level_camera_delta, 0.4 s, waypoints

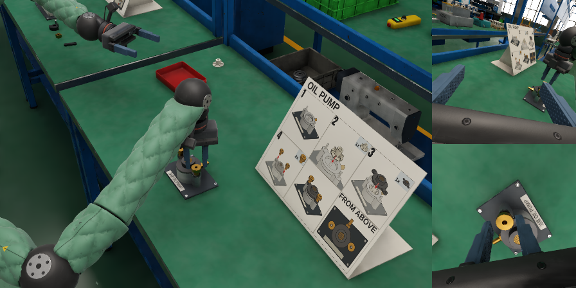R -62 877 1000, 0 100 0, -99 0 -14, 33. L -226 737 1381, 87 7 -48, -48 -5 -88, 110. Camera 966, -1 63 78, 100 1 0

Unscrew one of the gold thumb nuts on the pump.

R499512501500500500500 L500499500500500500500
